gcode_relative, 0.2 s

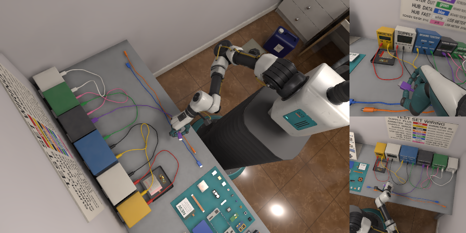R 369 -300 79, 20 37 -91, 88 -48 0, 7, tips 19 31 107, 18 61 108, 7 45 63, -10 43 56, -22 42 51. Base. Camera 688 -299 1118, -34 -8 -94, -67 72 18

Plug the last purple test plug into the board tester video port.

G91 G1 X19.4 Y-21.2 Z6.9 A-0.3 B0.2 C-8.3 S0.0
